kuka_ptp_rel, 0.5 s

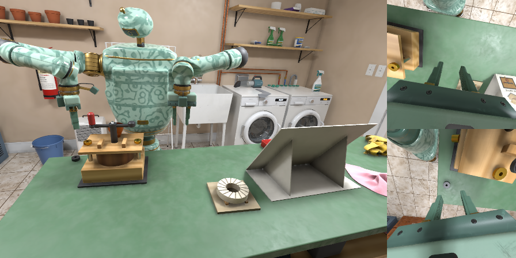R joints 119 57 -111 126 -113 97 -78, 396 -241 178, 1 -1 -100, 91 43 1, 43. L joints 120 42 -109 116 131 -95 98, 432 174 199, 0 0 -100, 0 100 0, 40. Torso joints 312. Base. Camera 1195 81 493, -90 18 -39, 17 98 6

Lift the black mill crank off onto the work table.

R: PTP_REL {A1 6.82, A2 -13.59, A3 8.51, A4 -12.78, A5 8.26, A6 10.90, A7 10.65}
